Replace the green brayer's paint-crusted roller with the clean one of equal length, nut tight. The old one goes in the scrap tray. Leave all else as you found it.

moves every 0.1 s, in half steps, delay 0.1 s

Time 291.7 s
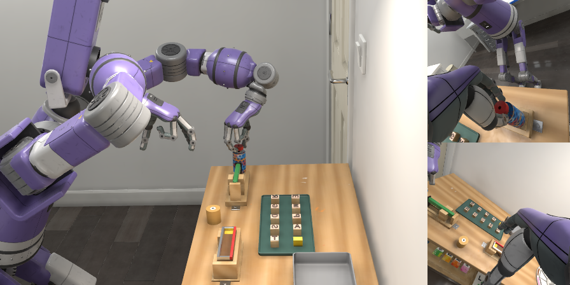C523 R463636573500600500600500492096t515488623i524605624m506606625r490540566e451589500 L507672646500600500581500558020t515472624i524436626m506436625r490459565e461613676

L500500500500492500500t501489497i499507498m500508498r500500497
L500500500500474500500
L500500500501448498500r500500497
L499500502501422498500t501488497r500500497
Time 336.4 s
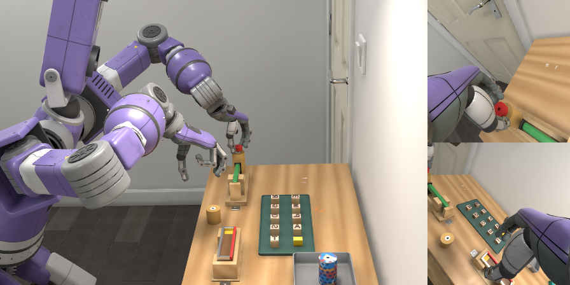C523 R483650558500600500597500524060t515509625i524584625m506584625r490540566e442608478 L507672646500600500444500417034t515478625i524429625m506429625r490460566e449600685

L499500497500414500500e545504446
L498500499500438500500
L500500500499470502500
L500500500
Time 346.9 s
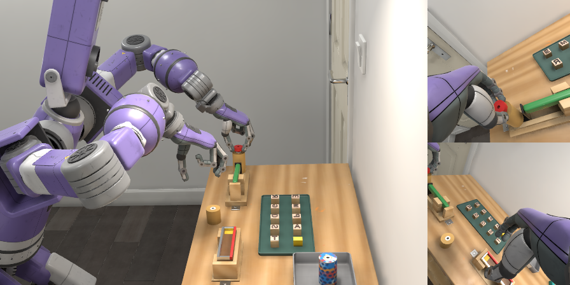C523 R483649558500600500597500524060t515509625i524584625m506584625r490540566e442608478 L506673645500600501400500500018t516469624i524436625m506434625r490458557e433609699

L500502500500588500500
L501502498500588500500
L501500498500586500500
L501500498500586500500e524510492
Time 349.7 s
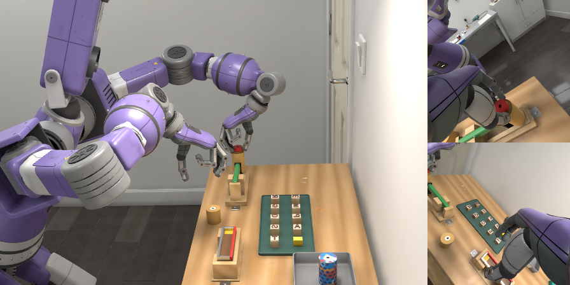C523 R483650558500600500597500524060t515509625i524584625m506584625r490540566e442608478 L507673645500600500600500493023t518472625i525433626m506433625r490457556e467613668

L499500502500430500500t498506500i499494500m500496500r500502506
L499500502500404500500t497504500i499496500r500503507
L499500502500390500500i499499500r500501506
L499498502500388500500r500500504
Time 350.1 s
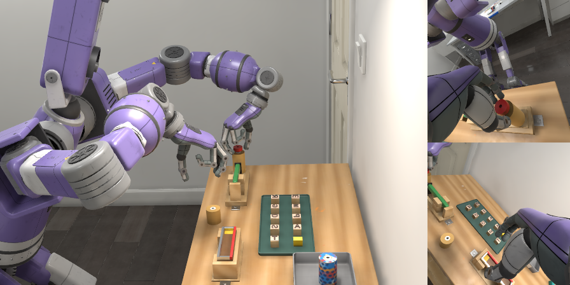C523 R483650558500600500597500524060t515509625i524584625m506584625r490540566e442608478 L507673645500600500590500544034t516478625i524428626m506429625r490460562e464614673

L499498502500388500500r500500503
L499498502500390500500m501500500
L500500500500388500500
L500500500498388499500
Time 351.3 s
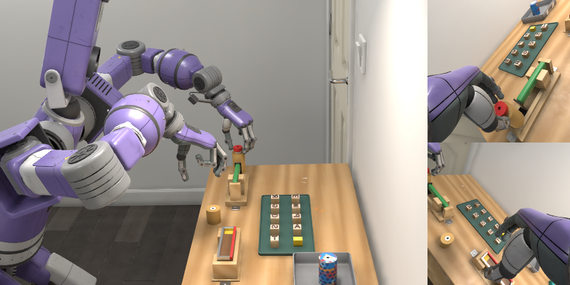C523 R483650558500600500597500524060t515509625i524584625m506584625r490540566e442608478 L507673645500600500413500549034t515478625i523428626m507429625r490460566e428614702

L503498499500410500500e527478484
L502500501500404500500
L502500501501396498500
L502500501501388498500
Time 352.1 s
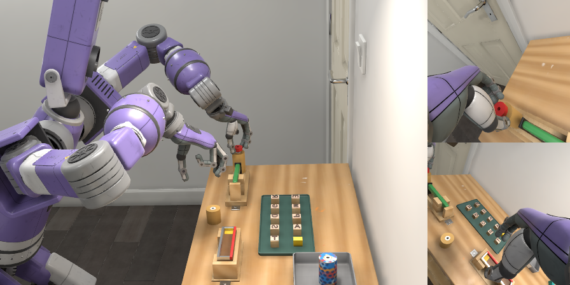C523 R483650558500600500597500524060t515509625i524584625m506584625r490540566e442608478 L507673646501600500440500420034t515478625i523428626m507429625r490460566e448600686

L499500497499420502500
L500500500499448502500
L500500500
hold
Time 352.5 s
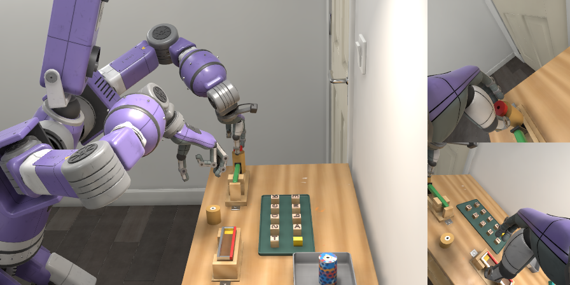C523 R483650558500600500597500524060t515509625i524584625m506584625r490540566e442608478 L507673645500600500485500401034t515478625i523428626m507429625r490460566e458598674

hold
Lt500498500i500502500m500501500
L500500500500500500500t500494500i500506500m500505500
hold
Lt499494500i500506500m500505500
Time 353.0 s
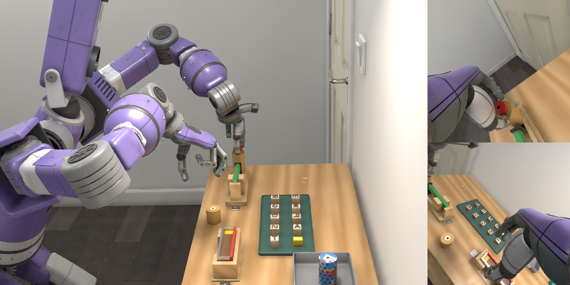C523 R483650558500600500597500524060t515509625i524584625m506584625r490540566e442608478 L507673645500600500485500401028t516475625i523432626m507431625r490460566e458598674

Lt499495500i500506500m500506500
Lt500495500i500506500m500501500
Lt500498499i500502499m500502499
Lt501492497i500504498m499504498r500500499
Lt501486495i499507497m499508497r500500497
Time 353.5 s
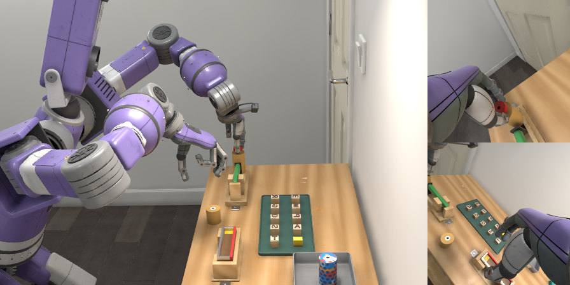C523 R483650558500600500597500524060t515509625i524584625m506584625r490540566e442608478 L507672645500600500485500401021t515471625i524436626m507434626r490460566e458598674

L500500500500512500500t501487496i499506498m499507497
L500500500500532500500t501488497r500500497
L500500500500560500500r500500497
L500500500500588500500t500489497i499506498m500506498
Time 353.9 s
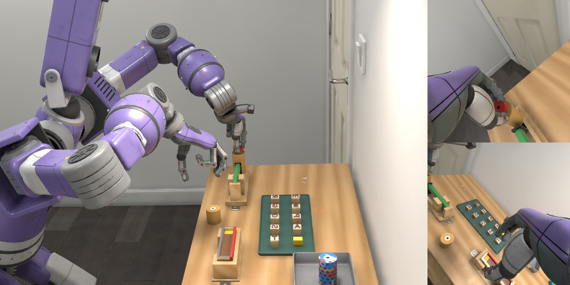C523 R483650558500600500597500524060t515509625i524584625m506584625r490540566e442608478 L507673645500600500470500405019t516470624i524437625m506435625r490460562e457598675

L499500502500606500500r500500497e432522582
L499500502498614499500t500487496i499507498r500499497
L499500502498614499500t500485495m500507497
L500500500500614500500t500483495i499508498m500508497r500499498
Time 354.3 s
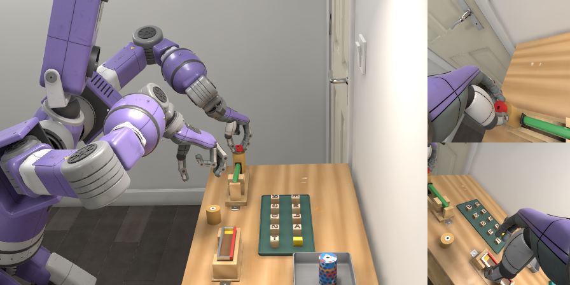C523 R483649558500600500597500524060t515509625i524584625m506584625r490540566e442608478 L507673645500600500414500449018t516470624i523437625m506435625r490459559e444602689

L500500500500610500500r500499498
L500500500498600499500
L500502500498592499500t499484495r500499499
L500502500498590499500
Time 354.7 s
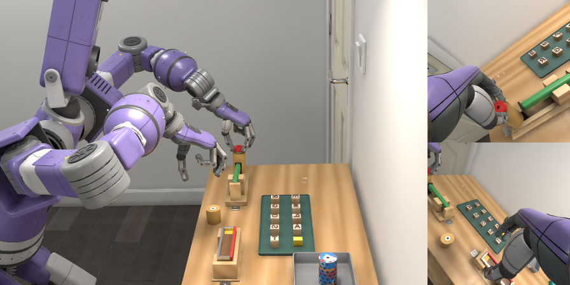C523 R483649558500600500597500524060t515509625i524584625m506584625r490540566e442608478 L507673645499600500402499520018t516470624i524437625m506435625r490458556e430611701

L502500501500588500500
L501500503500586500500
L502500501500586500500e527512491
L500500500500590500500e540516485
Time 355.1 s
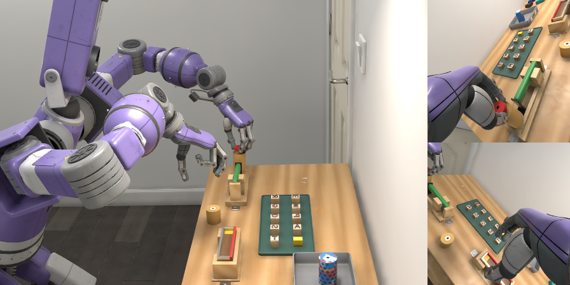C523 R483649558500600500597500524060t515509625i524584625m506584625r490540566e442608478 L507673646499600500431499572018t515470624i524437625m506435625r490458556e429613702

L501502498500598500500
L501502498500610500500
L501500498500616500500
L501500496500618500500
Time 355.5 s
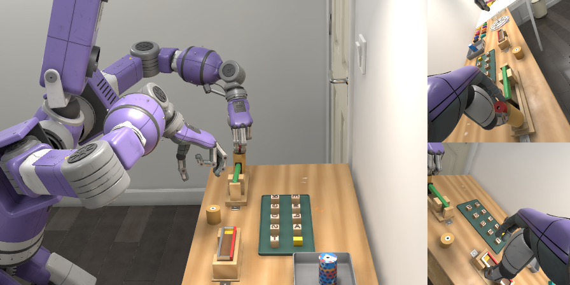C523 R483649558500600500597500524060t515509625i524584625m506584625r490540566e442608478 L507673646500600500494500600018t515470624i524438625m506435625r490458556e439614697

L501502496500616500500
L499502496500616500500
L499500496502614501500
L499500496504616501500
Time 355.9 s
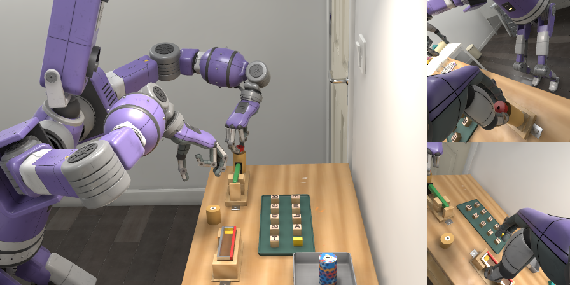C523 R483649558500600500597500524060t515509625i524584625m506584625r490540566e442608478 L507673646501600499568500574018t516471624i524438625m506436625r490458556e456614683

L498502495504616501500
L498500495502614501500
L499500496502598501500
L500500494504578501500
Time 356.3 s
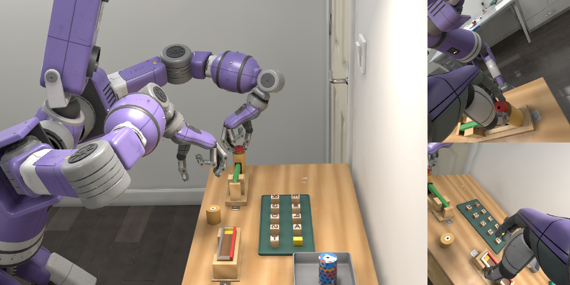C523 R483649558500600500597500524060t515509625i524584625m506584625r490540566e442608478 L507673646501600499600499504018t517470624i524438625m506436625r490458556e466613670

L499500496504546501500
L499500496502520501500
Lt496483495m500506498r500499499
hold
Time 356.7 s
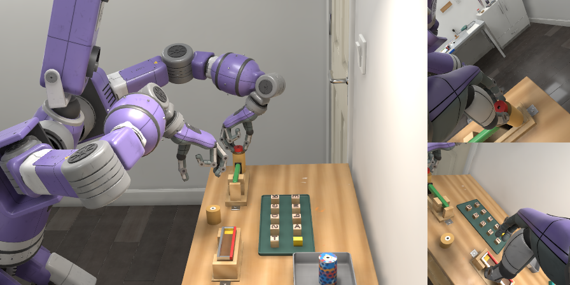C523 R483649558500600500597500524060t515509625i524584625m506584625r490540566e442608478 L507673646500600499597500477018t517470624i524437625m506436625r490458556e467612667

Lt497486496i499507498m500506498
Lt499494499i499503499m500503499
Lt501501500i499500500m500501500r500501501
L498500495t501502500i500499500m500499500
L498500495502498501500t500502500i500499500
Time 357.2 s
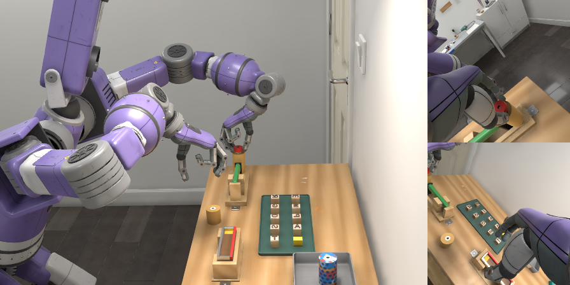C523 R483649558500600500597500524060t515509625i524584625m506584625r490540566e442608478 L507673646500600499597500477020t517470625i524436626m507434625r490457555e467612667

L499500497502490501500t499502500i500498500m500498500
L498500499502478501500t499504500i500496500m500496500
L500500500503446499500t498506500i499494500m500495500r500501504
L500500500501412498500t498504500r500502506
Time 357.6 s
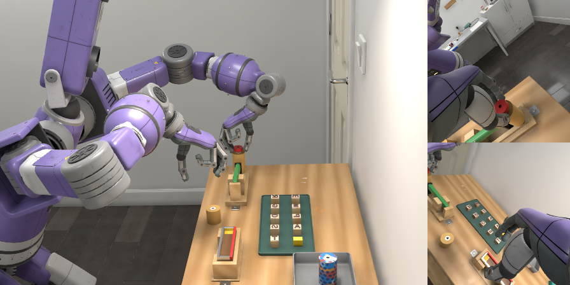C523 R483650558500600500597500524060t515509625i524584625m506584625r490540566e442608478 L507673645500600499599500484026t517474625i524433626m507432625r490458556e467612667

L499500502500392500500r500502507
L499500502499388502500i500500499r500501506
L499498502500388500500
L499498502500388500500
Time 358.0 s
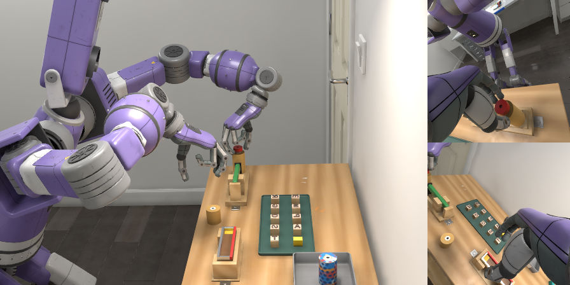C523 R483650558500600500597500524060t515509625i524584625m506584625r490540566e442608478 L507673645500600500586500551034t515478625i523428626m507429625r490460564e463614675

L497498501500384500500r500500501
L497500501498384499500
L498500499498386499500i500500501
L500500500500390500500
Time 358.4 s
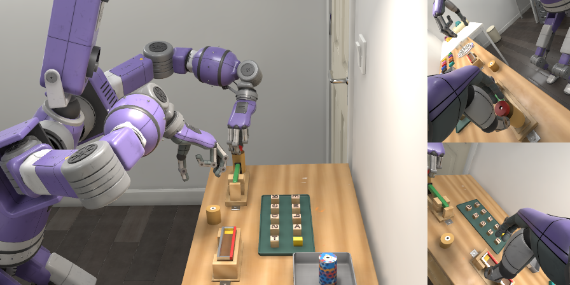C523 R483650558500600500597500524060t515509625i524584625m506584625r490540566e442608478 L507673645500600501523499597033t515478625i523429625m507429625r490460566e448614690

L500500500500394500500
L498500499501398498500
L498500499499406497500
L498500499498412499500
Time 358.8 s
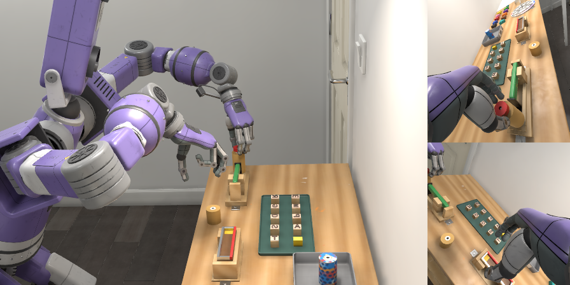C523 R483650558500600500597500524060t515509625i524584625m506584625r490540566e442608478 L507673646499600501450499587034t515478625i523429626m507429625r490460566e433614700

L499500497498416499500
L499500497500414500500
L500498500500416500500
L502498501500414500500e524484485
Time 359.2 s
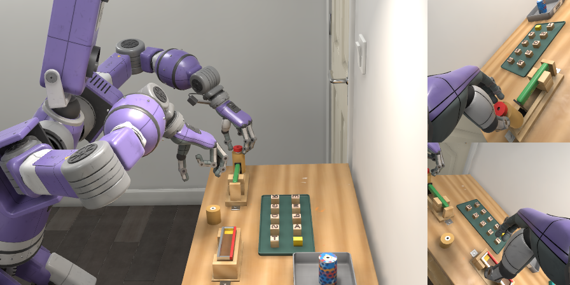C523 R483650558500600500597500524060t515509625i524584625m506584625r490540566e442608478 L506673645500600500410500543033t515478625i523429626m507429625r490460566e427612702

L504500501500406500500
L502500501500396500500e563462457
L503498499501390498500
L503500499502388501500
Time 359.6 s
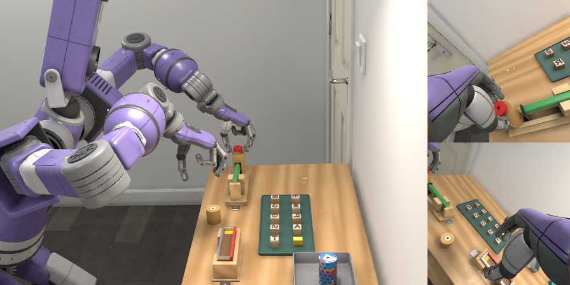C523 R483649558500600500597500524060t515509625i524584625m506584625r490540566e442608478 L507673645499600500402499479033t515478625i523429626m507429625r490460566e435607697

L502500501502384501500e587468419
L500500500502388501500
L498502499500402500500
L499502497500426500500
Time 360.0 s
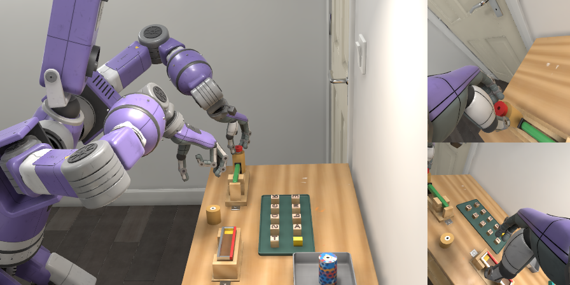C523 R483649558500600500597500524060t515509625i524584625m506584625r490540566e442608478 L507673645500600500446500416033t515478625i523429626m507429625r490460566e452600682

L500500500500458500500
L500500500
L500500500
hold
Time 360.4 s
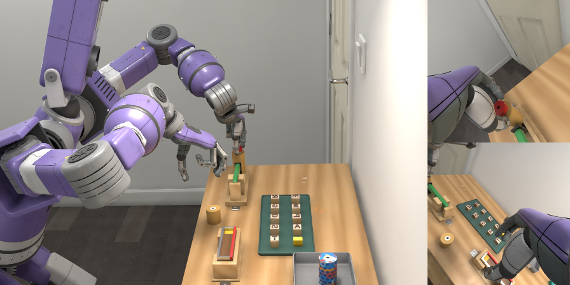C523 R483650558500600500597500524060t515509625i524584625m506584625r490540566e442608478 L507673645501600500478500402033t515478625i523429626m507429625r490460566e457599675

L500500500t500497500i500504500m500502500
Lt500494500i500507500m500505500
Lm500505500
Lt500495500i500507500m500505500
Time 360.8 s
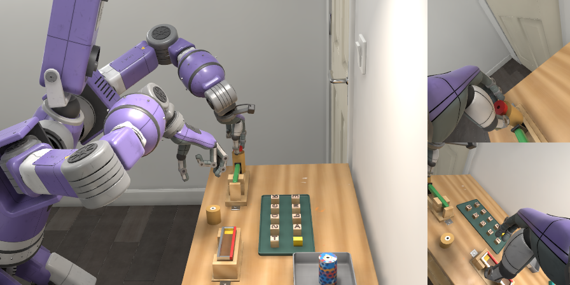C523 R483650558500600500597500524060t515509625i524584625m506584625r490540566e442608478 L507673645500600500478500403026t515474625i523433626m507432625r490460566e457599675

Lt500495500i500507500m500505500
Li500502500m500500499
Lt500497499i500504499m500502499
Lt501490497i499507497m499505498r500500498
Lt501484495i498510496m499509497r500500497
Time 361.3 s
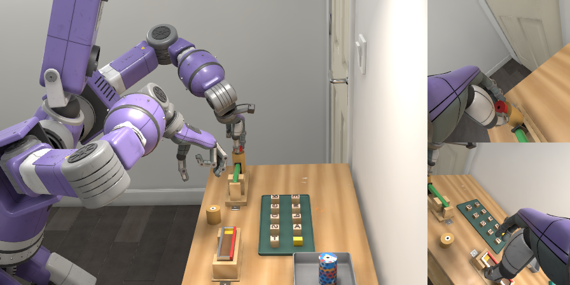C523 R483650558500600500597500524060t515509625i524584625m506584625r490540566e442608478 L507673645500600500478500403021t515471625i524436626m507434625r490460566e457599675

Lt501484495i498511497
Lt501483495i498511497m500509497r500500497
L500500500500516500500r500500497
L500500500500538500500t501484495
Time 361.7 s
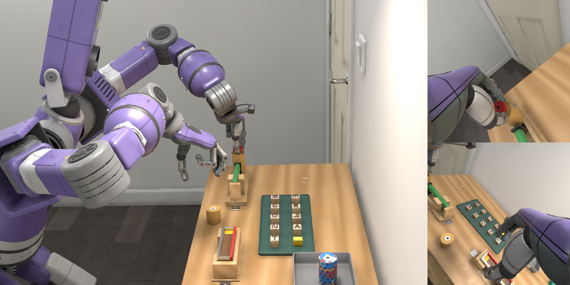C523 R483650558500600500597500524060t515509625i524584625m506584625r490540566e442608478 L507673645500600500477500403018t515470624i524437626m506435625r490460562e457599675

L500500500500568500500r500500497e463510548
L500500500500594500500
L500500500500608500500r500499497
L498500499500612500500
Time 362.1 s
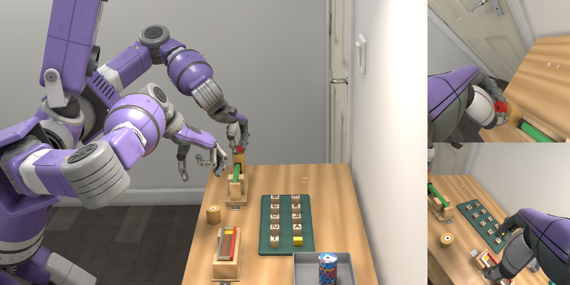C523 R483650558500600500597500524060t515509625i524584625m506584625r490540566e442608478 L507673645500600500432500427018t515470624i524438626m506435625r490460559e450601684

L500500500500610500500
L500500500498610499500r500499499
L499500502498604499500
L500500500500596500500
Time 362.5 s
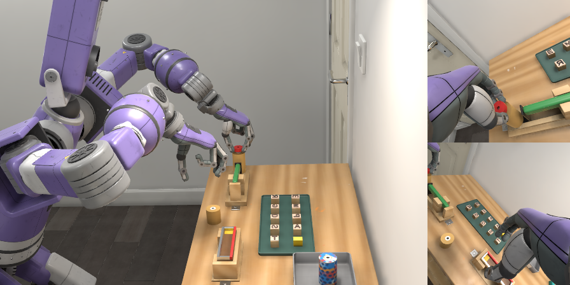C523 R483649558500600500597500524060t515509625i524584625m506584625r490540566e442608478 L507673645500600500400500495018t515470624i524438626m506436625r490458557e434608698

L500500500500594500500r500499499
L502500501500590500500
L502500501500586500500
L502500501500586500500e522512493
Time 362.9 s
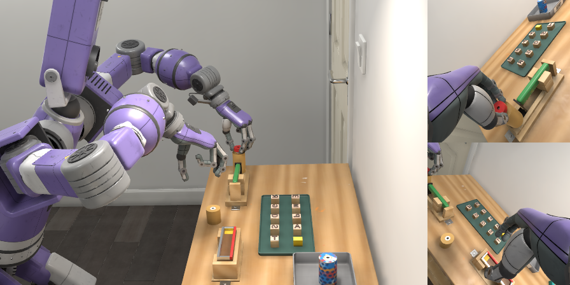C523 R483649558500600500597500524060t515509625i524584625m506584625r490540566e442608478 L507673645499600500417499555018t515470624i523438626m506436625r490457556e427613702

L500500500498588499500e534522489
L500502500498594499500
L501502498500604500500
L501500498500608500500
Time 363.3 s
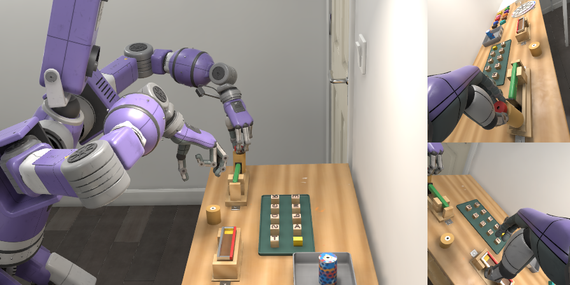C523 R483649558500600500597500524060t515509625i524584625m506584625r490540566e442608478 L507673646500600500465500594018t515470624i523438626m506436625r490457556e434616700

L499500497500612500500
L499502497498612499500
L499502497500612500500
L499500496500614500500t500482495i499508497m500506498
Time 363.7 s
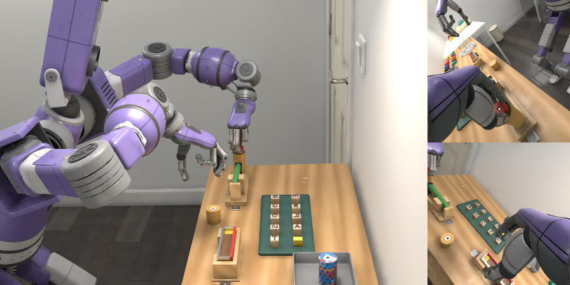C523 R483649558500600500597500524060t515509625i524584625m506584625r490540566e442608478 L507673646500600499540501592018t516471624i523439626m506437625r490457556e449615690

L499500496503612499500
L499502496503612499500
L499502496502610501500
L499500496502602501500
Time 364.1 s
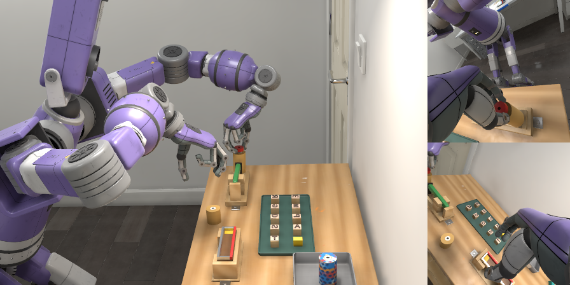C523 R483649558500600500597500524060t515509625i524584625m506584625r490540566e442608478 L507673646501600499593500538018t517472625i524439625m506437625r490457556e463614675

L499500496502586501500t497481494m500504498
L499500496503560499500
L499500496503530499500
hold
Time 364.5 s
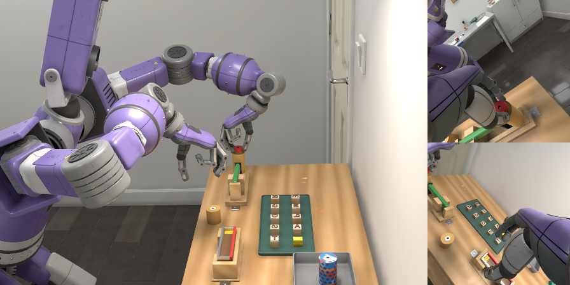C523 R483649558500600500597500524060t515509625i524584625m506584625r490540566e442608478 L507673646500600499599500487018t517470624i524437626m507436625r490457556e467613668

hold
L499500496503500499500t497486496i498508498
Lt499495499i499503499m500502499
L499500496503498499500t500501500i500499500m500499500
L499500496501496498500t500501500m500499500
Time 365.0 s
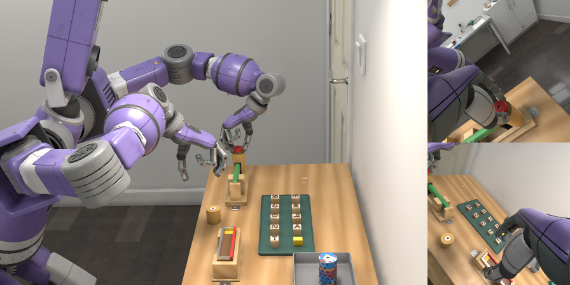C523 R483649558500600500597500524060t515509625i524584625m506584625r490540566e442608478 L507673646500600499599500485019t517470624i524437626m507435625r490457556e467613668

L499500496500488500500t499502500i500499500m500498500
L500498500502472501500t499502500i500499500m500498500
L500500500503436499500t499505500i499495500m500495500r500500501
L499500502503404499500t498506500i499493499r500501505
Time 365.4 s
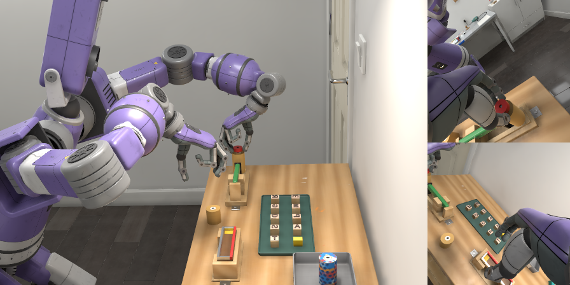C523 R483650558500600500597500524060t515509625i524584625m506584625r490540566e442608478 L507673645499600499600501494024t517473625i525434626m507433625r490457556e467613668

L499500502500386500500t498504500
L501498503500382500500i500498499m499499500r500501505
L499498502500382500500r500501505
L499500502500384500500i500501500r500501505
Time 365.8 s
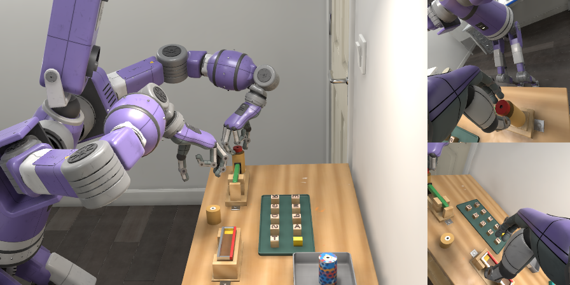C523 R483650558500600500597500524060t515509625i524584625m506584625r490540566e442608478 L507673645500600500578500563034t516478625i524427625m507429625r490458561e460614678

L499500502500384500500
L499500502500382500500
L497500501500384500500
L498500499501386498500
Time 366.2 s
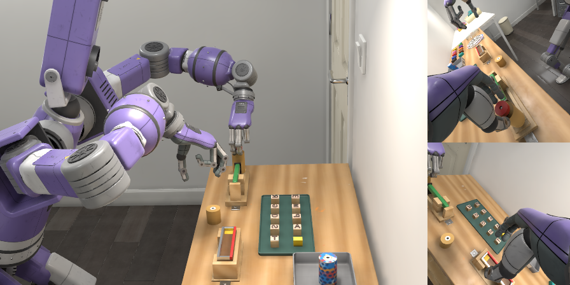C523 R483650558500600500597500524060t515509625i524584625m506584625r490540566e442608478 L507673645500600501508499600034t515478625i524428625m506429625r490459566e445614693

L498498499499396497500
L499498497499406497500
L498500499498412499500
L499500497500414500500
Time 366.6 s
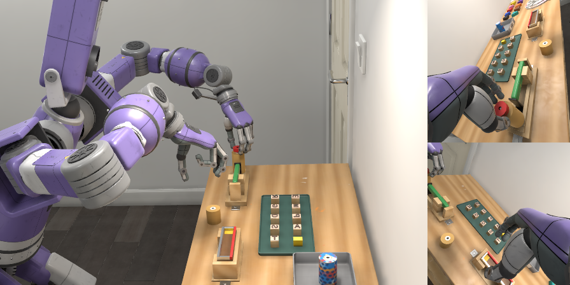C523 R483650558500600500597500524060t515509625i524584625m506584625r490540566e442608478 L507673646500600501438499579034t515478625i524428625m506429625r490459566e430614701

L501500498500414500500
L501500498500414500500
L502500501500410500500e521484489
L502500501501404498500
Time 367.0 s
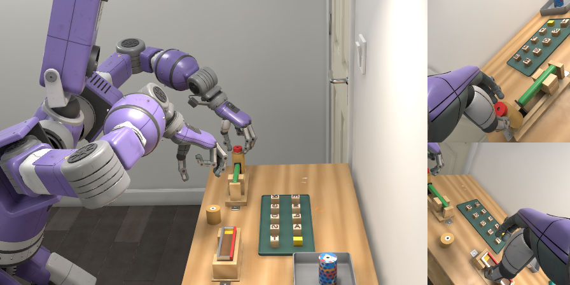C523 R483649558500600500597500524060t515509625i524584625m506584625r490540566e442608478 L506673645499600500405499531034t515478625i524428625m506429625r490459566e428612702

L502500501501396498500e562466459
L502498501501386498500
L502500501500382500500
L503500499500384500500
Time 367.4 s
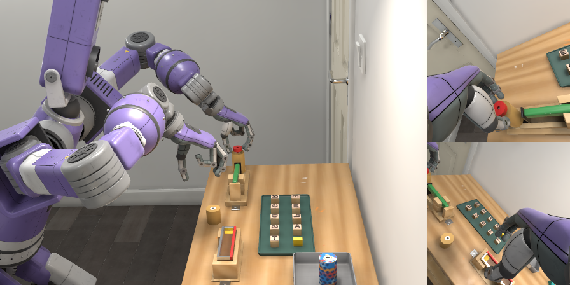C523 R483649558500600500597500524060t515509625i524584625m506584625r490540566e442608478 L506673645500600500408500460034t515478625i524428625m506429625r490459566e439605694

L501500498502404501500e570486432
L498500499502426501500
L498500499499458502500
L500500500500484500500
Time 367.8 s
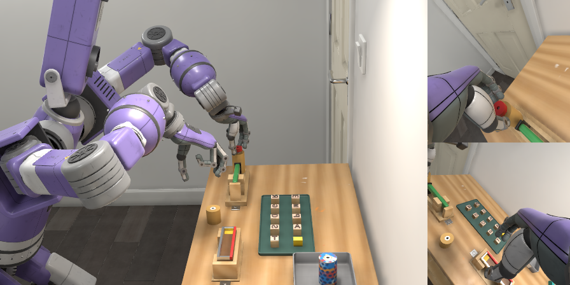C523 R483649558500600500597500524060t515509625i524584625m506584625r490540566e442608478 L507673645500600500454500411034t515478625i524428625m506429625r490459566e453601681

hold
hold
Lt500497500i500502500m500502500
Lt500494500i500504500m500505500
Li500504500
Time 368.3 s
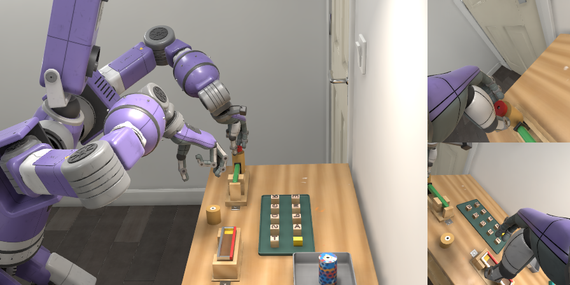C523 R483650558500600500597500524060t515509625i524584625m506584625r490540566e442608478 L507673645500600500460500408033t515478625i524429625m506429625r490459566e455601679

Lt500495500i500504500m500505500
Lt500495500i500504500m500505500
Lt500495500i500504500m501500500
Lt500500499i500504500m500499499
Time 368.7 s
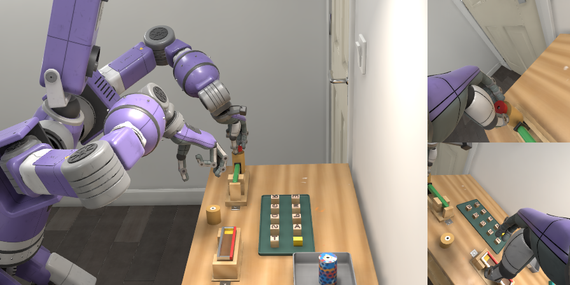C523 R483650558500600500597500524060t515509625i524584625m506584625r490540566e442608478 L507673645500600500460500408023t515472625i524434625m506434626r490459566e455601679

Lt500496499i500501500m500503499
Lt500490497i499503499m500507498r500500499
Lt501486496i499505498m500509497r500500497
hold
L500500500500516500500m499507498r500500497
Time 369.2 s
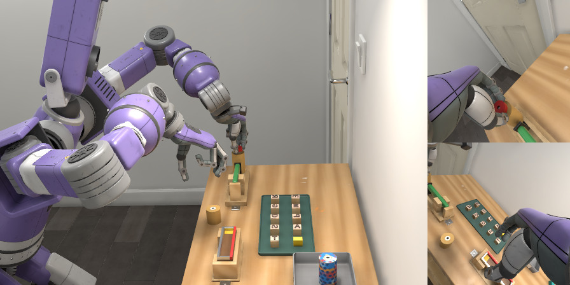C523 R483650558500600500597500524060t515509625i524584625m506584625r490540566e442608478 L507673645500600500460500408020t515471624i524435625m507434625r490459564e455601679

L500500500500538500500r500500497
L500500500499568502500
L500500500499592502500r500500497
L498500499500604500500e422540580
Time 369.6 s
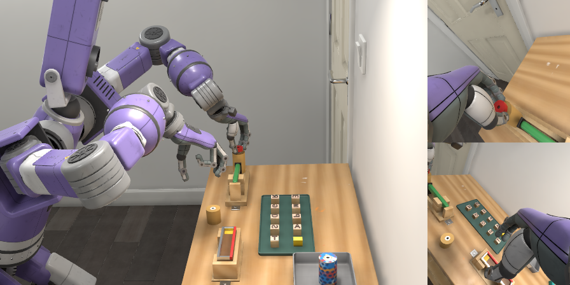C523 R483650558500600500597500524060t515509625i524584625m506584625r490540566e442608478 L507673645499600500432500427019t517470624i524435625m505435625r490459561e450601684

L497500501498606499500t499487496i499506498m501508497r500499497
L500500500498608499500t499485496i499507498m501509497
L500500500500606500500t499484495i499508498m500510496r500499498
L500500500500600500500r500499498
